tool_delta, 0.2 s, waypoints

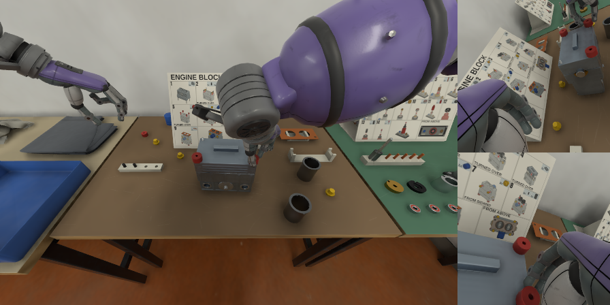R 66 287 273, 1 100 0, 53 0 85, 21, tips 8 27 124, 24 62 125, 5 63 125, -10 43 56. L -322 223 354, 0 100 0, -86 0 -50, 38, tips 15 -21 124, 23 -73 126, 7 -74 125, -10 -40 66. Base. Head 0 45. Camera 1265, 0 71 71, 100 0 0

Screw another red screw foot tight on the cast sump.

R501501498500500501502t502499500i500502500m500503500r500500500 Li500500500m500500500r500500500 B500500500 E500500
